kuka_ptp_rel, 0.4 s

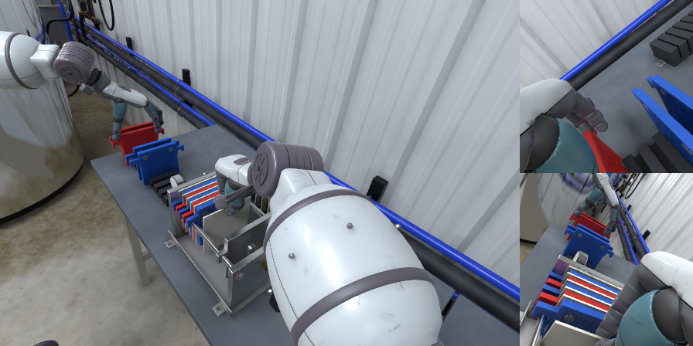R joints 129 61 -89 124 106 -45 -17, 609 -73 170, 4 19 -98, 25 95 20, 0, tips 21 44 153, 26 64 155, 9 56 79. L joints 120 92 -81 129 72 -60 35, 607 416 130, 2 0 -100, -99 13 -2, 113, tips 21 11 153, 30 -119 155, 6 -128 154. Torso joints 281. Base. Camera 323 -443 605, 57 57 -59, 74 -66 9

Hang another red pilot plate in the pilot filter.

R: PTP_REL {A1 -3.81, A2 1.40, A3 3.08, A4 -1.19, A5 7.71, A6 1.54, A7 -10.54}
R: GRIP(2.8)
R: SET_thumb({thumb_x -0.4, thumb_y -6.2, thumb_z -0.5})
R: SET_index({index_x -0.8, index_y 6.8, index_z -2.1})
R: SET_middle({middle_x 0.0, middle_y -1.0, middle_z 4.1})
L: PTP_REL {A1 0.27, A2 -0.01, A3 0.52, A4 -0.01, A5 0.59, A6 -0.58, A7 -0.22}
L: GRIP(92.6)
L: SET_thumb({thumb_x 0.2, thumb_y -6.0, thumb_z 0.8})
L: SET_index({index_x 0.0, index_y 4.1, index_z 0.0})
L: SET_middle({middle_x -0.1, middle_y 2.8, middle_z -0.8})
